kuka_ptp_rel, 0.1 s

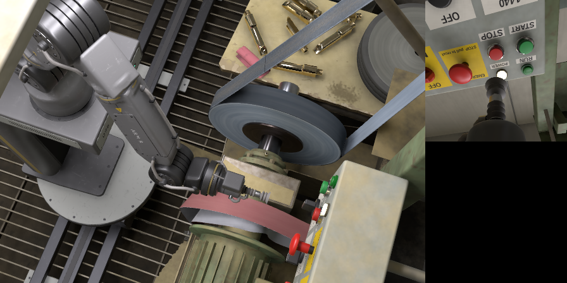R joints 14 23 -8 128 -24 -64 14, 595 -132 1109, 100 0 0, 0 100 0, 40. Torso joints 516. Camera 581 -395 2164, -11 30 -95, 94 33 -1

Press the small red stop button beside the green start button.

PTP_REL {A1 0.40, A2 -1.48, A3 -0.38, A4 2.59, A5 -0.57, A6 -1.07, A7 -0.27}
